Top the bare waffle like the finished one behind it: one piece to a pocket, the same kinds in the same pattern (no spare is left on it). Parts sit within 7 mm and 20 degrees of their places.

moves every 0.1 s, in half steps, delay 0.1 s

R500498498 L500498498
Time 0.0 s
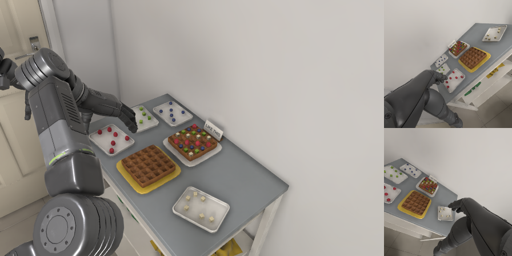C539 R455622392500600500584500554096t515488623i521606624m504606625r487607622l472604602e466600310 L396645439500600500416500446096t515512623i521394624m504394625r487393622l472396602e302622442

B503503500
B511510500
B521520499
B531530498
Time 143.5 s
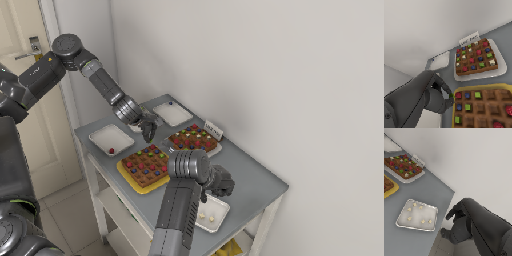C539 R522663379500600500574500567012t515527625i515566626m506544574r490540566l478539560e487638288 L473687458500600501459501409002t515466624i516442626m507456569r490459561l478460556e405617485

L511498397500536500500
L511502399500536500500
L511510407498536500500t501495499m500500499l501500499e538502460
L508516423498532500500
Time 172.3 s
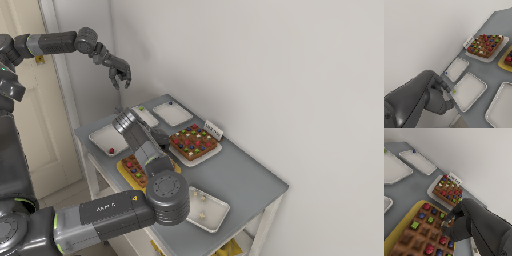C539 R479689444500600500580500561002t515533625i516557626m506544568r490541561l479541555e495640356 L439663510500600500407500462009t515470625i515436626m507456574r490460566l479461560e339628503

hold
hold
hold
hold
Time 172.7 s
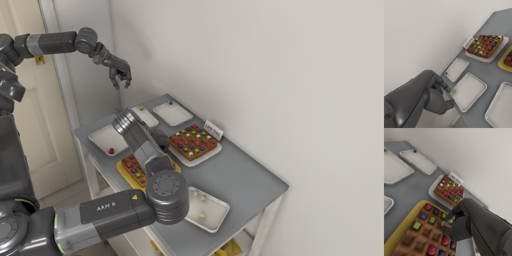C539 R479690444500600500580500560002t515533625i516557626m506544568r490541561l479541555e495640357 L439663510500600501407500462009t515470625i515436626m507456574r490460566l479461560e339628503

hold
hold
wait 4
R500508498500506500500
R500516500500512500500
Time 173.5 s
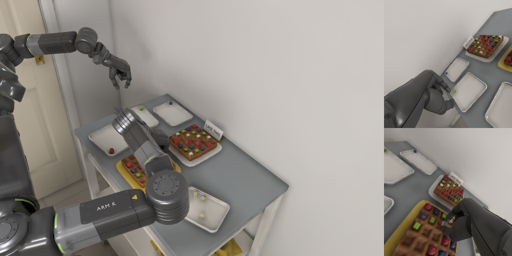C539 R479690444500600500580500560002t515533625i516557626m506544568r490541561l479541555e495640357 L439663510500600500407500462009t515470625i515436626m507456574r490460566l479461560e339628503

R500520500
R500516500
hold
R500500496
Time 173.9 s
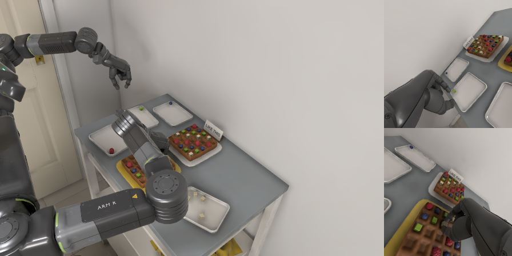C539 R479694445500600500583501556002t515533625i516557626m506544568r490541561l479541555e494642359 L439663510500600500407500462009t515470625i515436626m507456574r490460566l479461560e339628503

hold
hold
R498500498t501504499i501496499
Rt500501500i500499500
Rt500499500i500501500
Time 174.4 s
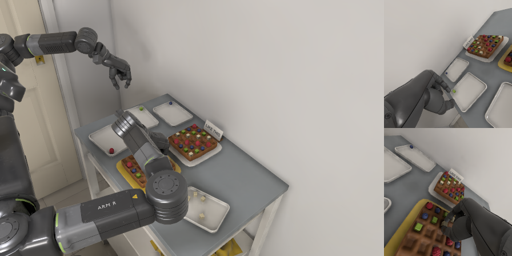C539 R479695444500600500583501556002t515533625i516557626m506544568r490541561l479541555e494642359 L439663510500600501407500462009t515470625i515436626m507456574r490460566l479461560e339628503

Rt500499500i500501500
R500492498t500498500i500502500
R500486496t500498500i499503500
R505474488t500496500i499504500
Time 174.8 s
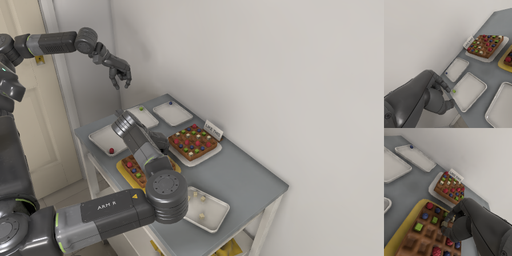C539 R479694444500600500583501556005t515531625i516559626m506544568r490541561l479541555e494642359 L439663510500600500407500462009t515470625i515436626m507456574r490460566l479461560e339628503

R515466475500502500500t500499500i499504500m500500502r500500502l500500502
R534472454502504500500m500499504l500499503
R551482433502504500500r500500502
R560492419500504500500t500501500m500499503r500500502l500499502
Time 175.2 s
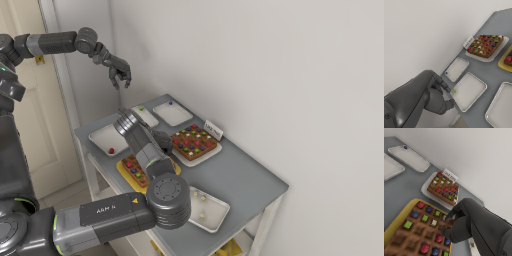C539 R482689440500600500583500555009t515529625i515563626m507544570r490541563l479540557e496640354 L439663510500600500407500462009t515470625i515436626m507456574r490460566l479461560e339628503

R562496415500504500500i500500499m500500502
R561498413500504500500
R560498415500504500500r500499501
R560498417498504500500
